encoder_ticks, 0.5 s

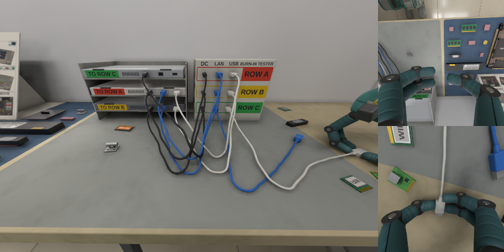R joints 94 92 -97 119 82 -62 30, 410 -369 -1, 4 -6 -100, 94 33 1, 13, tips 0 -18 129, 12 10 130, -12 14 131. L joints 89 105 -48 120 109 -93 -54, 399 360 243, 9 -1 -100, 10 100 0, 19, tips 0 19 129, 12 -18 131, -12 -17 130. Torso joints 429. Base. Head 0 29. Camera 193 0 190, 88 0 -48, 0 -100 0
3115,3096,943,3400,2983,1347,2394,13,0,-18,129,12,10,130,-12,14,131,3055,3241,1497,3409,3293,987,1434,19,0,19,129,12,-18,131,-12,-17,130,429,0,0,2048,2047,2374

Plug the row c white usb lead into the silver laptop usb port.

3114,3096,942,3400,2981,1348,2395,0,0,-5,123,12,2,126,-12,3,126,3056,3241,1498,3409,3293,986,1435,20,0,20,130,12,-18,131,-12,-17,130,429,0,0,2048,2049,2374
